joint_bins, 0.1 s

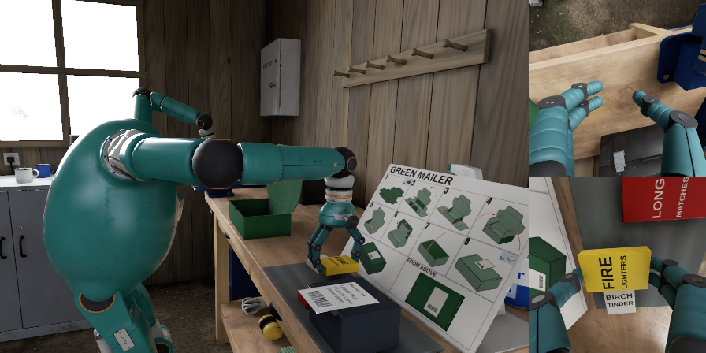R joints 67 83 -54 87 92 -87 -159, 481 -449 52, 0 0 -100, -100 1 0, 80, tips 0 -51 145, 12 45 147, -12 46 147. L joints 37 128 -28 133 106 -58 -66, 339 399 147, 24 8 -97, 22 97 13, 39, tips 0 28 145, 12 -28 147, -12 -28 147. Torso joints 468. Base. Camera 92 -1129 375, 29 94 -16, 96 -29 1

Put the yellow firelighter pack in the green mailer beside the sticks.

133 130 131 131 130 120 131 131 128 128 128 128 128 128 128 128 128 128 128 128 128 128 128 128 79 128 128 128 128 128 128 128 128 128 128 128 128 128
